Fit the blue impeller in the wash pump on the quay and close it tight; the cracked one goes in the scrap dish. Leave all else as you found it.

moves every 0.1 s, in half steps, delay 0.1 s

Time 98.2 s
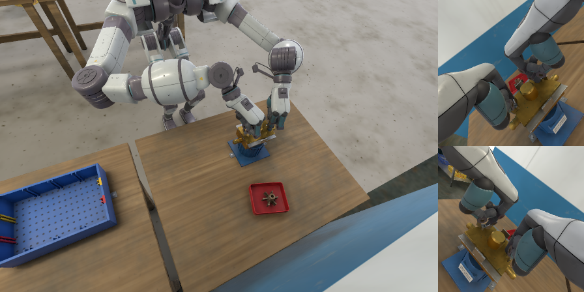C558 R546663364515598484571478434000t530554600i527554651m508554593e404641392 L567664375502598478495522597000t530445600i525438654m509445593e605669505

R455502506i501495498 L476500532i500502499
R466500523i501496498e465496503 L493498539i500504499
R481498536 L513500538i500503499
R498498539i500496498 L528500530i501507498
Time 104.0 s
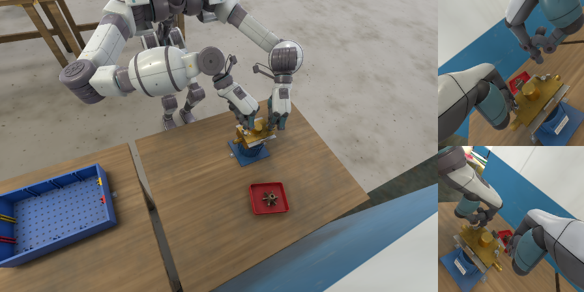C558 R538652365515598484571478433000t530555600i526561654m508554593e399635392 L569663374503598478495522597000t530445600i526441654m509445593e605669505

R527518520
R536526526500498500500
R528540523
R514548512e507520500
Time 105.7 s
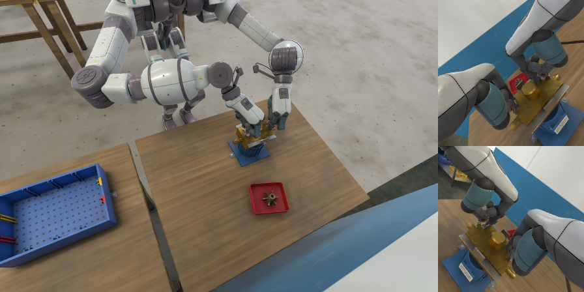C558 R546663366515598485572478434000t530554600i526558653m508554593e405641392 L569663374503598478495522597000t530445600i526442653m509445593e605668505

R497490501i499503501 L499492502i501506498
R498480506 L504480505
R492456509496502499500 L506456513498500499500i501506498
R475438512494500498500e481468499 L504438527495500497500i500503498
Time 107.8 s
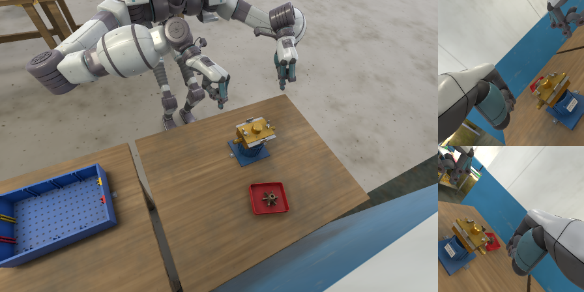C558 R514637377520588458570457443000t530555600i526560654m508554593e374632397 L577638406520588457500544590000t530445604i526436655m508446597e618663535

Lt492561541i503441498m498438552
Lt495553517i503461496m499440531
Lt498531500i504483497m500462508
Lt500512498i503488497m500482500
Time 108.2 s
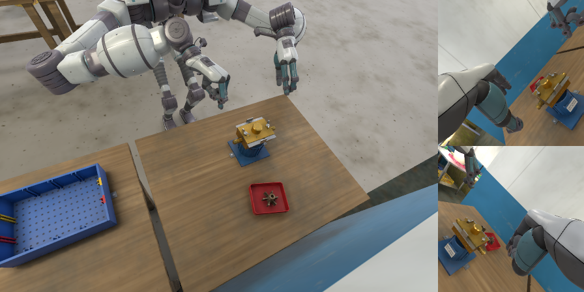C558 R514637377520588458570457443000t530555600i526560654m508554593e374632397 L577638406520588457500544590094t522501654i527382657m506390654e618662535

Lt500506498m500489499
Lt500503499m500494500
Lm500497500
Rt500501507i499509503m500500505
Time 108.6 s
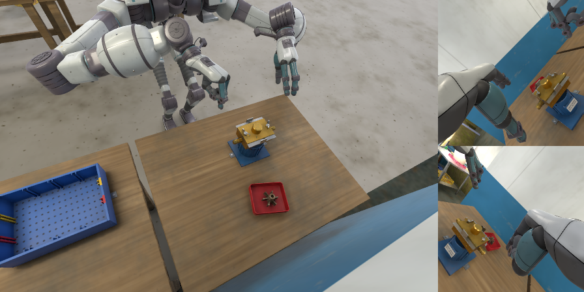C558 R514637377520588458570457443000t530555600i526560654m508554593e374632397 L577638406520588457500544590119t521514652i530371654m506370654e618662535

Rt497490535i499531505m499505525
Rt494461552i498549503m498533551
Rt493438541i503555498m498563552
Rt495447517i505538496m499565531
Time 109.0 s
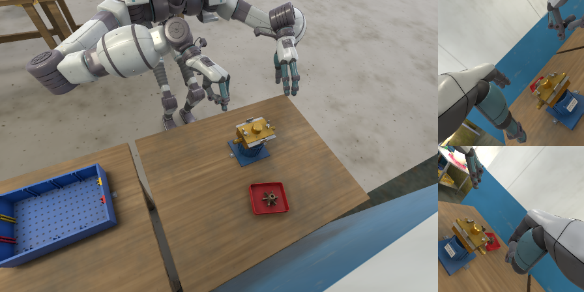C558 R514637377520588458570457443032t525532647i524597659m506573637e374632397 L577638406520588457500544590119t521514652i530371654m506370654e618662535

Rt498469500i505518497m500535508
Rt499487497i503510497m500518499
Ri501506498
Rm500506500
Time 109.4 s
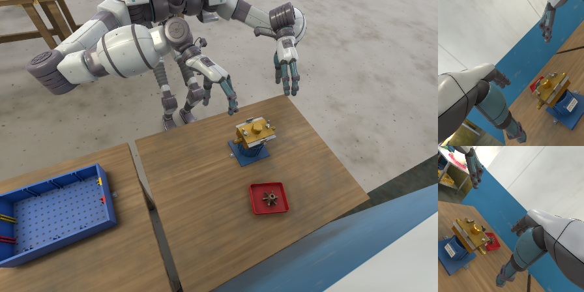C558 R514637377520588458570457443116t522488653i530626655m506624655e374632397 L577638406520588457500544590119t521514652i530371654m506370654e618662535

hold
hold
hold
hold
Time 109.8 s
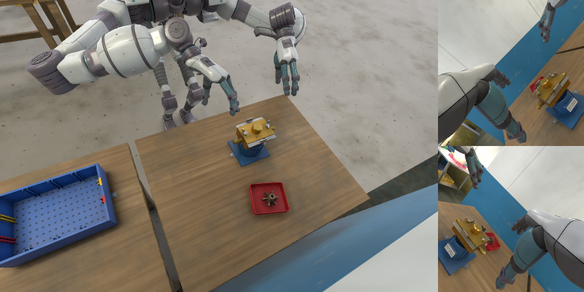C558 R514637377520588458570457443119t521486652i530630653m506630655e374632397 L577638406520588457500544590119t521514652i530371654m506370654e618662535

hold
hold
hold
hold
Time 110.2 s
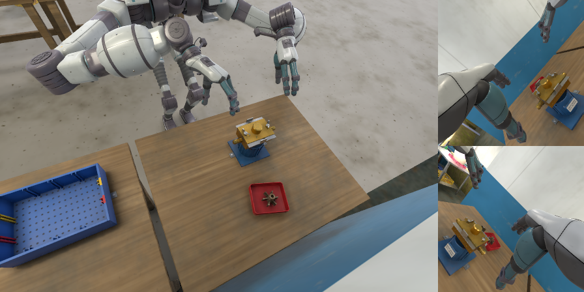C558 R514637377520588458570457443119t521486652i530630653m506630655e374632397 L577638406520588457500544590119t521514652i530371654m506370654e618662535

hold
hold
hold
hold
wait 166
done
